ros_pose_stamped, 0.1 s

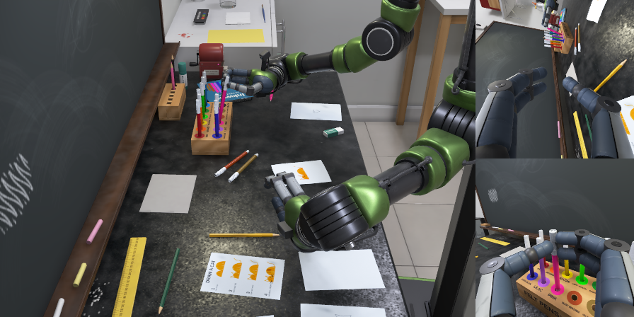R 548 -210 155, 78 60 16, 60 -80 5, 3, tips 0 -10 129, 12 10 130, -12 9 130. L 377 262 159, 46 -87 -15, -13 10 -99, 22, tips 0 20 146, 12 -19 147, -12 -18 146. Base. Camera 326 1044 734, 13 -83 -54, -99 -14 -2
right_pose: {position: {x: 0.5484, y: -0.2096, z: 0.1549}, orientation: {x: -0.609, y: -0.223, z: -0.726, w: 0.229}}
right_gripper: {position: 0.0028}
right_thumb: {thumb_x: 0.0000, thumb_y: -0.0104, thumb_z: 0.1291}
right_index: {index_x: 0.0115, index_y: 0.0097, index_z: 0.1298}
right_middle: {middle_x: -0.0115, middle_y: 0.0093, middle_z: 0.1302}
left_pose: {position: {x: 0.3765, y: 0.2616, z: 0.1591}, orientation: {x: -0.210, y: 0.729, z: -0.637, w: 0.134}}
left_gripper: {position: 0.0218}
left_thumb: {thumb_x: 0.0000, thumb_y: 0.0201, thumb_z: 0.1455}
left_index: {index_x: 0.0115, index_y: -0.0191, index_z: 0.1469}
left_middle: {middle_x: -0.0115, middle_y: -0.0185, middle_z: 0.1463}
base: {forward: 0.0000, left: 0.0000, turn_left: 0.000}

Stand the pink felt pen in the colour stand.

right_pose: {position: {x: 0.5501, y: -0.2091, z: 0.1517}, orientation: {x: -0.609, y: -0.223, z: -0.726, w: 0.228}}
right_gripper: {position: 0.0000}
right_thumb: {thumb_x: 0.0000, thumb_y: -0.0086, thumb_z: 0.1278}
right_index: {index_x: 0.0115, index_y: 0.0081, index_z: 0.1290}
right_middle: {middle_x: -0.0115, middle_y: 0.0069, middle_z: 0.1289}
left_gripper: {position: 0.0217}
left_thumb: {thumb_x: 0.0000, thumb_y: 0.0194, thumb_z: 0.1456}
left_index: {index_x: 0.0115, index_y: -0.0189, index_z: 0.1470}
left_middle: {middle_x: -0.0115, middle_y: -0.0186, middle_z: 0.1463}
